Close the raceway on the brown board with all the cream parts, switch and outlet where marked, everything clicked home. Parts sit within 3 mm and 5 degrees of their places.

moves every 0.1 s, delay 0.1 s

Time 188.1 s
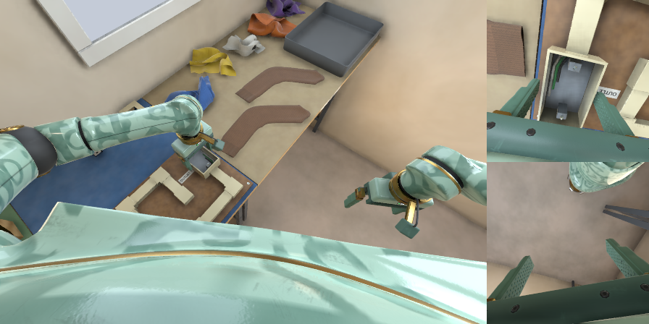C563 R583631282500600500401500514110e635548240 L465646327499600501436500423083e404576292

L485480502
L470483505500500500461
L454489507
L444495508499500500500
L440499508
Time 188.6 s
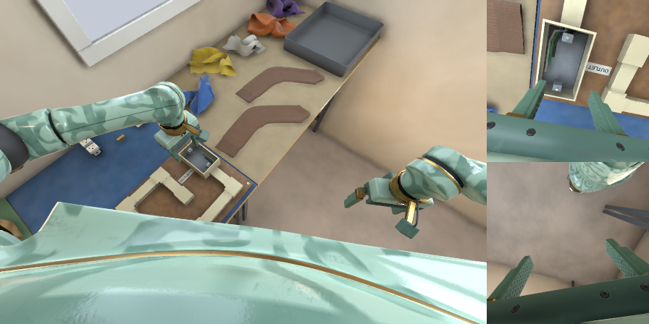C563 R583631282500600500401500514110e635548240 L454638329499600501436500423049e394569290

L440500509
L440501509
L440501509
L440501509500500500500
L440501509
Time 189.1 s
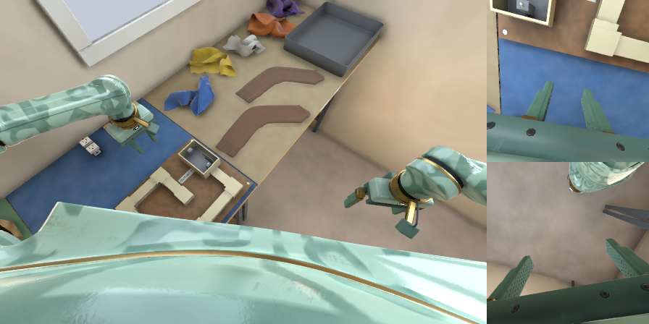C563 R583631282500600500401500514110e635548240 L422638333499600500436499423044e380560280

L440501509
L440501509
L440501509500500500500
L442501509
L448504507
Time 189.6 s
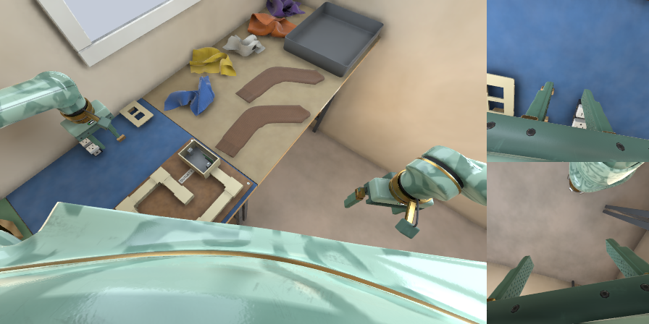C563 R583631282500600500401500514110e635548240 L391639339500600500436500423044e375555274

L456506506
L467509504
L478510503
L490508502
hold
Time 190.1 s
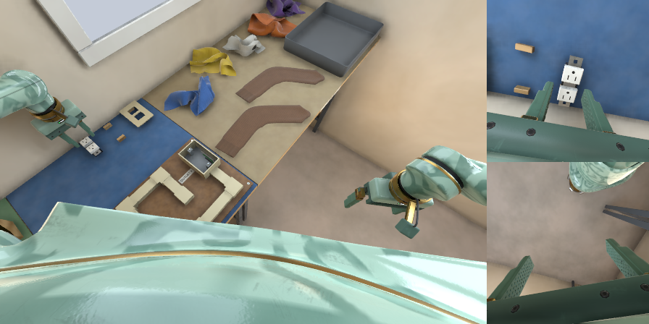C563 R583631282500600500401500514110e635548240 L370642342500600500436500423044e377557276

hold
L500499499500500500500
hold
L500500500
hold
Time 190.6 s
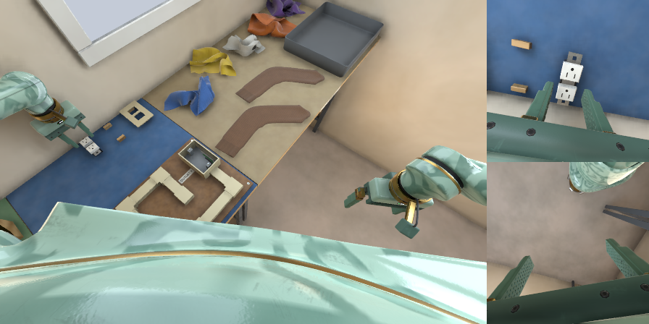C563 R583631282500600500401500514110e635548240 L369643342500600500436500423044e377558277

L501501500
L501507499
L501515498
L500518498
L500516499
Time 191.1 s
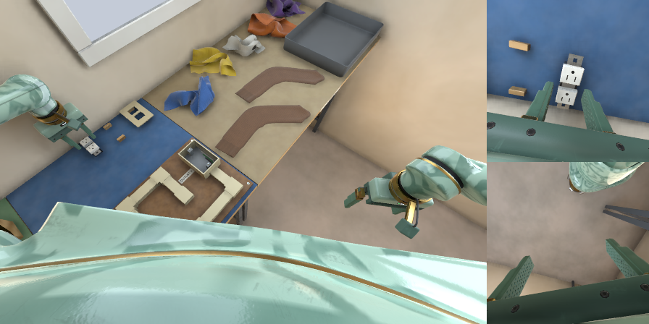C563 R583631282500600500401500514110e635548240 L369646342500600500436500423044e378560277

L500510500
L500505500500500500481
L500502500
hold
hold
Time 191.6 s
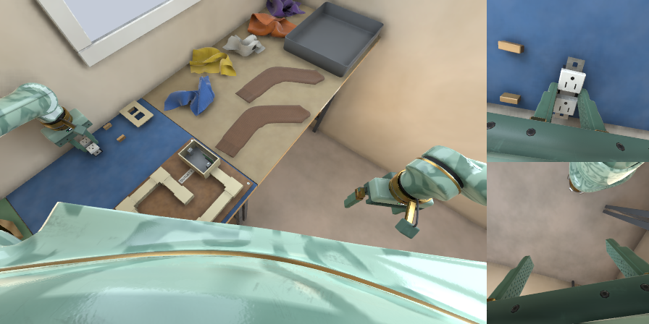C563 R583631282500600500401500514110e635548240 L369651342500600500436500423031e381563279

L500500500
hold
L500500500501500500490
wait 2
L500500500500500500500
hold
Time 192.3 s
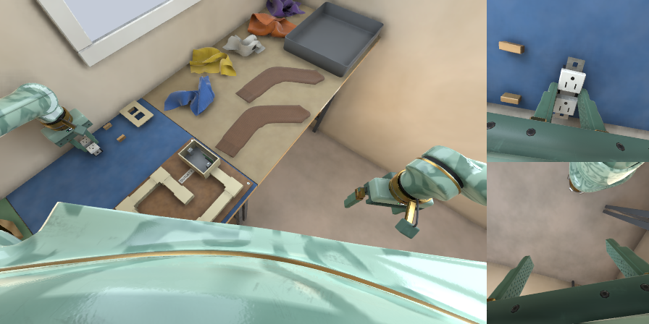C563 R583631282500600500401500514110e635548240 L369651342500600500436500423031e381562278

hold
L500495499
L502489499
L513483498
L529480496
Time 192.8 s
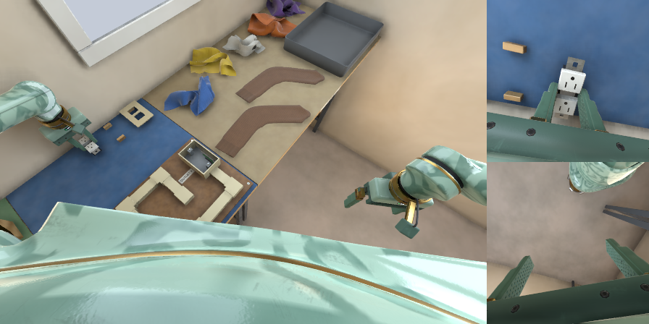C563 R583631282500600500401500514110e635548240 L370649341500600500436500423031e379561277

L544480493
L554482491
L559486491
L561488491
L561488491
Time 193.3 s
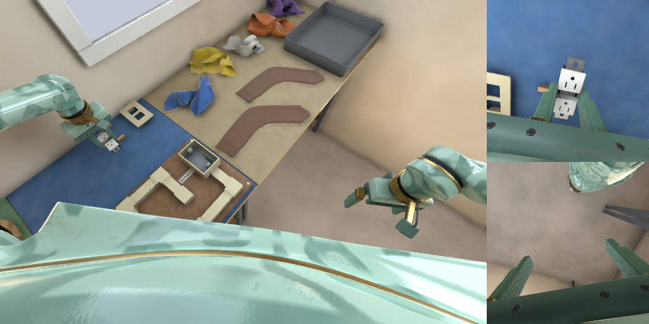C563 R583631282500600500401500514110e635548240 L395640338499600500436500423031e375556274

L561488491e507503512
L561489491
L560489492
L561489491
L561491491
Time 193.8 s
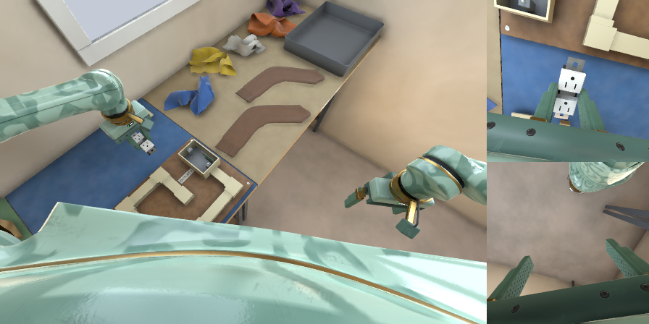C563 R583631282500600500401500514110e635548240 L427633333499600500436500423031e379558280

L561495491
L560499491
L554502492
L545505493500500499500
L533508495
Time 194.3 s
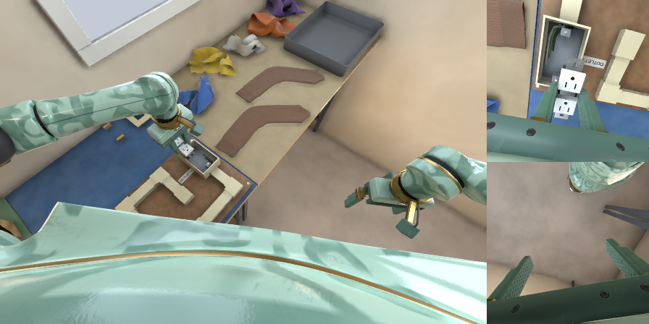C563 R583631282500600500401500514110e635548240 L457632328499600500436499423031e394566291

L522510496
L511506498
L503502499
hold
hold
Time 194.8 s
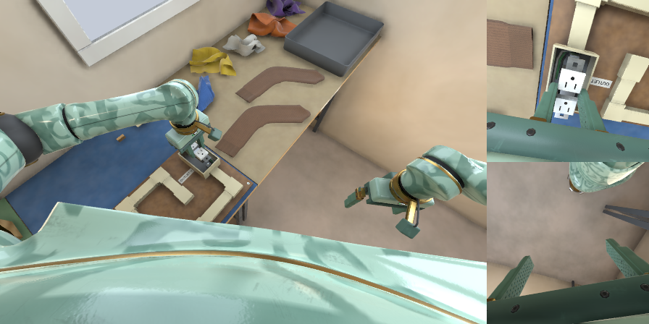C563 R583631282500600500401500514110e635548240 L465636327500600500436500423031e401570294

L500501500501500500500
L499503500501500501500
L499507500
L499511500
L500514499
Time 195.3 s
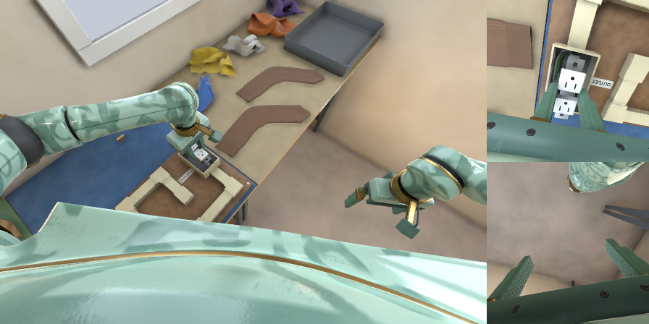C563 R583631282500600500401500514110e635548240 L465638327499600501436500423031e401571294

L500514499
L500511500501500500500
L500507500
L500505499
L500504500
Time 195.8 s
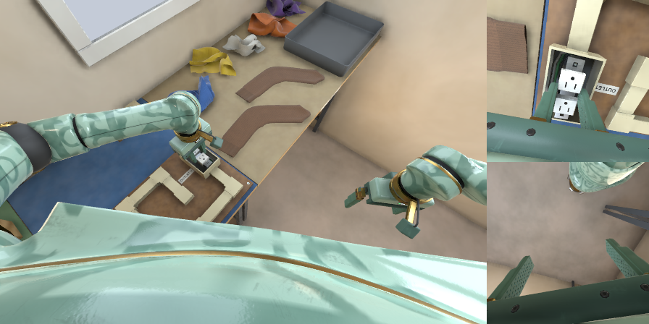C563 R583631282500600500401500514110e635548240 L465644327499600501436501423031e403574293

L500502500
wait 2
L500503500
L500505500
L500508500
L499512499
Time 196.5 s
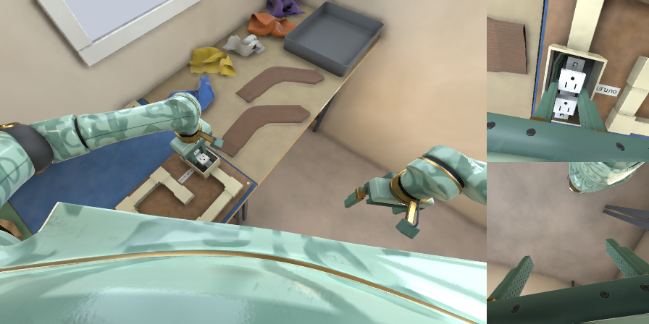C563 R583631283500600500401500514110e635548241 L465645327499600501436501423031e403575293

L499512499
hold
L500505500
L500499500
L500498500
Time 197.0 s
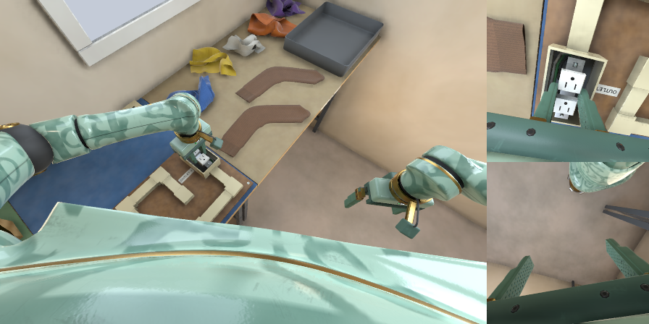C563 R583631282500600500401500514110e635548240 L465645327499600501436501423031e403575293

hold
hold
hold
L500498500500500500510
L500499500500500500506
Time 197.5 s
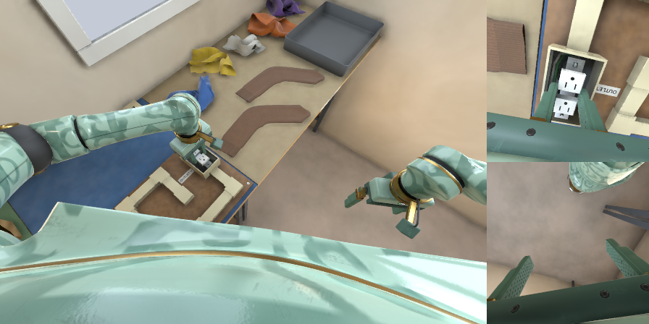C563 R583631282500600500401500514110e635548240 L465645327499600501436501423031e403575292

L500499499
L500498499
L500490500
L498483501
L488483503500499500500
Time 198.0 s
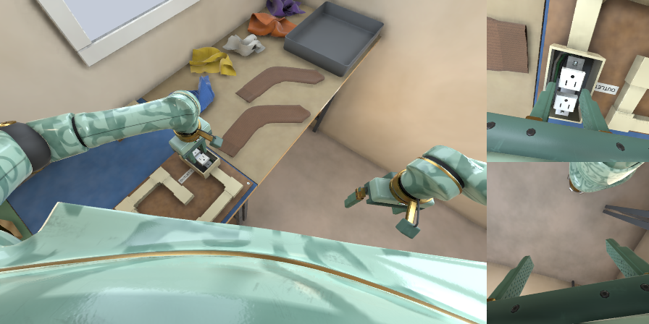C563 R583631282500600500401500514110e635548240 L465642327499600501436501423037e403574293

L476488505
L470491507499498500500
L469494508
L474498507499499499500
L481500505499499500500
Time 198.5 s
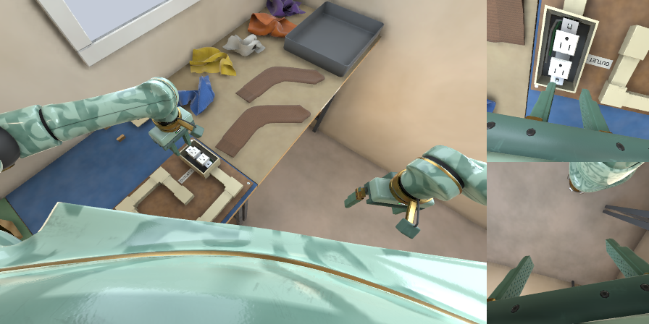C563 R583631282500600500401500514110e635548240 L452637330500600501438500422037e394568291

L490500502
L496500500
hold
L500500500
B500500499
B503501489
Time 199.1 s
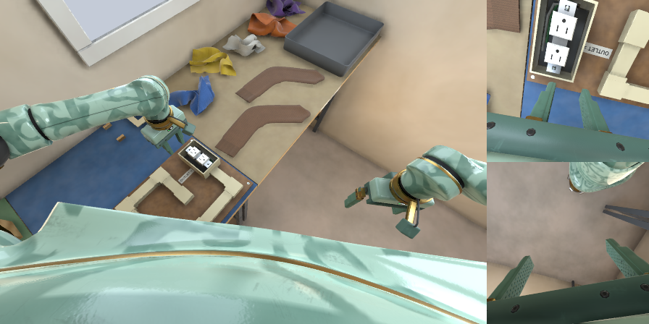C563 R583631282500600500401500514110e635548240 L448637331500600500438499421037e392567289

B508504472
B513506455
B515506448
B514506452
B510504466
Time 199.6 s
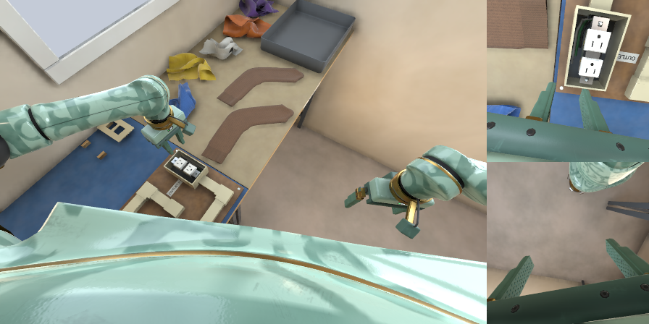C563 R583631282500600500401500514110e635548241 L449637331500600500438499421037e391567286

B504502484
hold
hold
hold
hold
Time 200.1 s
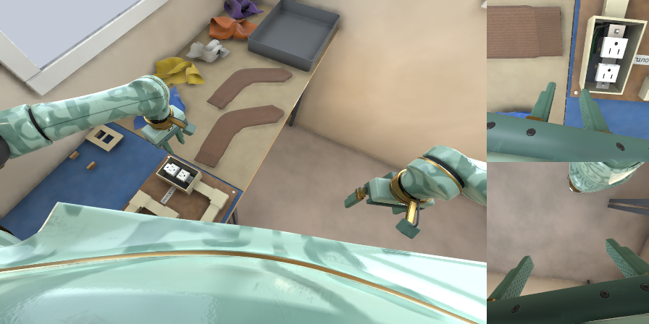C563 R583631282500600500401500514110e635548240 L449637331499600500438500421037e392567289

hold
hold
L497499500
L485495504500499500500
L470492508500498500540
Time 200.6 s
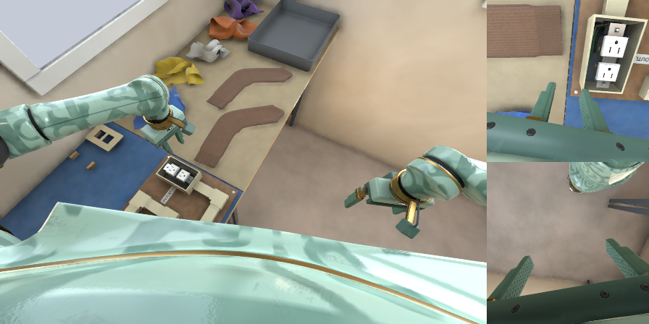C563 R583631282500600500401500514110e635548240 L448637332500600500438499421037e392567289

L456496511500498500540
L448502513500497500540
L444506514500497500513
L444507514500497500500
L444507514500497500500
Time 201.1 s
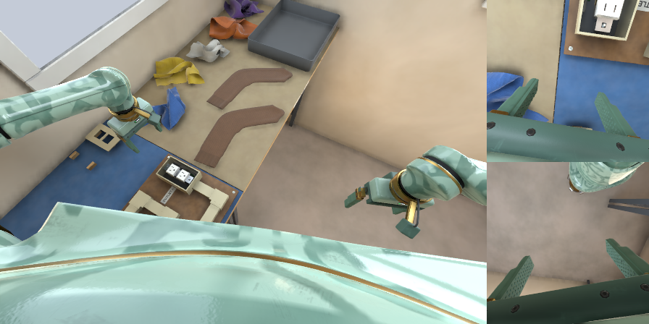C563 R583631282500600500401500514110e635548240 L423637338500600499442499418087e383561283

L444507514501496500500
L443508514501496500500
L445509514501497500500
L451510512500497501500
L459511510
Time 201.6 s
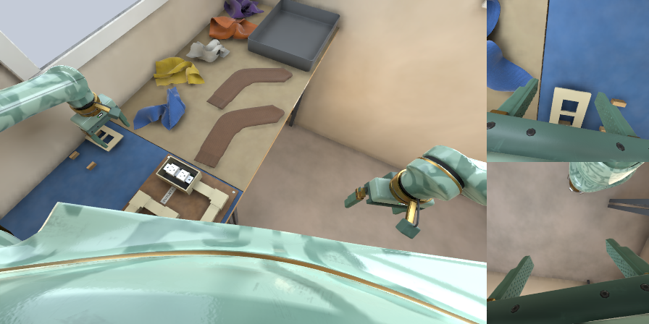C563 R583631282500600500401500514110e635548240 L394641346501600500448500415087e380559280

L471512507500498501500
L481512505
L492508503
L497503501
hold
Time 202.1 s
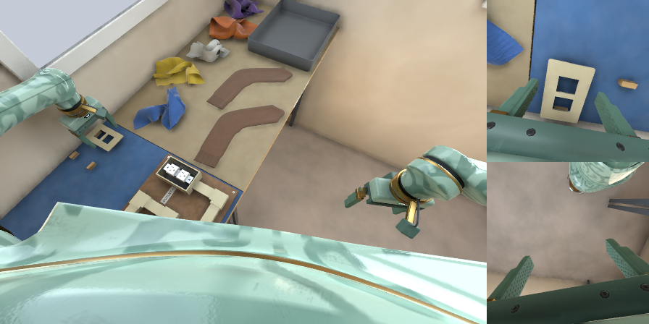C563 R583631282500600500401500514110e635548240 L382647349500600500450500414087e383562283

hold
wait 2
L501506499
L501511499
L501513499
L500511500
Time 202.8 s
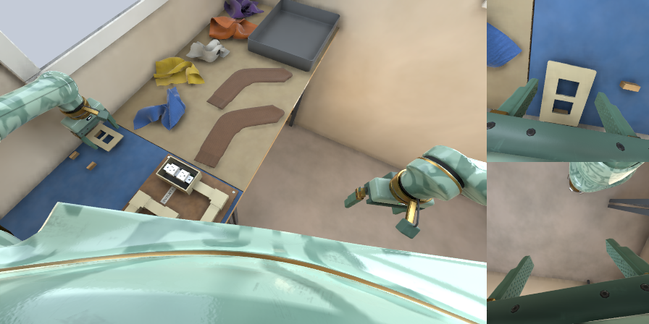C563 R583631282500600500401500514110e635548240 L382649349500600500450500414087e385563283

L500508500501499500500
L500504500
L500501499500500500500
L500500500500500500479
hold
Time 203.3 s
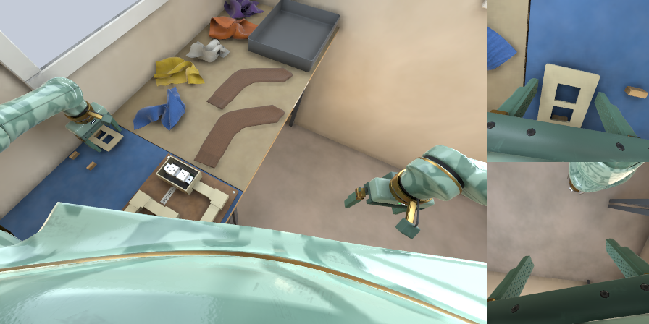C563 R583631282500600500401500514110e635548240 L382653349500600500450500413087e386565284

L500499500
hold
hold
hold
L500494500500500500490
L502489499
